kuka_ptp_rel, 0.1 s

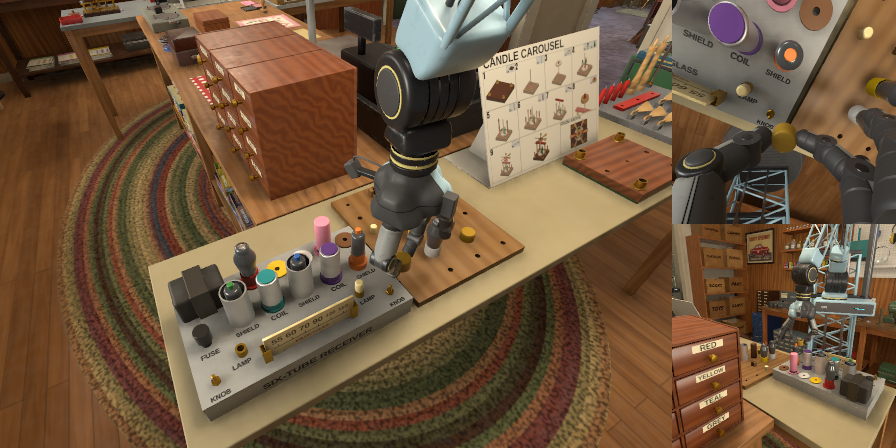R joints -4 28 -22 127 20 28 60, 550 -134 124, 0 -2 -100, -5 -100 2, 23, tips 0 -25 176, 30 95 176, 0 22 177, -30 94 176. Torso joints 506. Camera 398 239 560, 44 -59 -68, -82 -58 -3

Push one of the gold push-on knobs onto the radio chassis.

PTP_REL {A1 -0.46, A2 0.78, A3 0.28, A4 0.11, A5 0.44, A6 -1.02, A7 0.56}
GRIP(8.1)
